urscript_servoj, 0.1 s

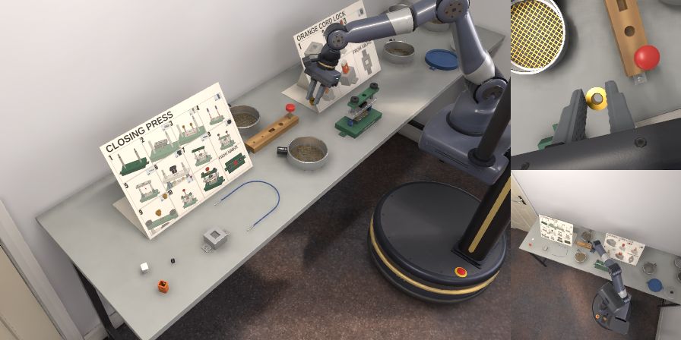R joints -47 42 61 9 62 134, 449 458 143, 8 28 -96, 100 -3 8, 23. Torso joints 436. Base. Camera -298 1497 1060, 50 -51 -71, -71 -70 0
servoj([-0.8162, 0.7274, 1.0710, 0.1543, 1.0801, 2.3464])
rq_move(202)
set_torso([0.436])
set_base([0.000, 0.000, 0.0000])

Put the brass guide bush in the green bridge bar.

servoj([-0.8316, 0.5971, 1.2097, 0.0902, 1.0913, 2.4066])
rq_move(220)
